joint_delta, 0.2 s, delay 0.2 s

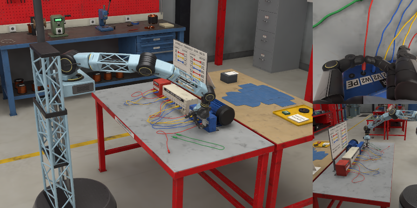R joints 44 84 35 49 -23 66 -113, 812 -360 47, -4 34 -94, 0 94 34, 0, tips 0 -13 158, 30 102 174, 0 8 160, -30 95 176. Torso joints 671. Camera -655 -2411 1222, 45 81 -38, 87 -49 0

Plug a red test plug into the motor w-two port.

R491510501477501505497500t500509495i500505496m500487492r500501499
